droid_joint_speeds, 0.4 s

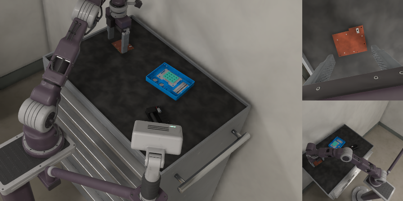R joints -23 55 19 54 -16 74 45, 594 230 31, 0 0 -100, -10 -99 0, 88. Camera -183 -699 1061, 49 45 -75, 74 -67 9

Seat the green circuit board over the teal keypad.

[0.00, 0.04, -0.02, 0.07, 0.00, -0.10, 0.01, 0.36]
